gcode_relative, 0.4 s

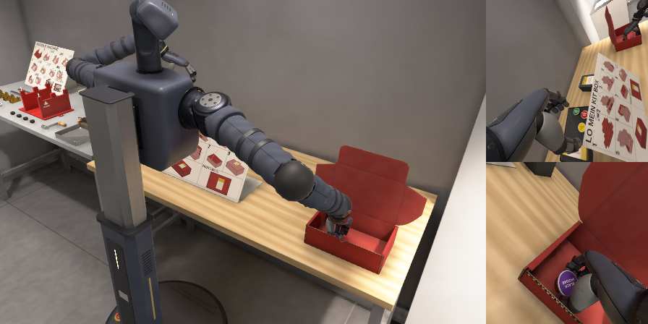R 293 -548 822, -8 -2 -100, 98 20 -8, 41, tips 15 18 124, 21 73 125, 3 74 125, -12 68 122, -27 87 110. L 419 222 1177, 6 -7 -100, -64 76 -10, 66, tips 15 -6 124, 21 -87 125, 4 -87 125, -12 -88 122, -28 -90 109. Base. Camera -725 -856 1696, 72 48 -50, 57 -82 2

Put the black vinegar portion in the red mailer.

T1 G91 G1 X3.7 Y-0.2 Z0.0 A0.0 B0.0 C0.0 S44.0
T1 M100 (thumb) 1.0 -16.0 2.1
T1 M100 (index) -0.2 11.2 2.0
T1 M100 (middle) -0.5 9.0 1.8
T1 M100 (ring) 0.0 2.5 0.0
T1 M100 (little) 0.6 -0.7 0.8
T2 G91 G1 X0.0 Y0.0 Z0.0 A0.0 B0.0 C0.0 S65.9
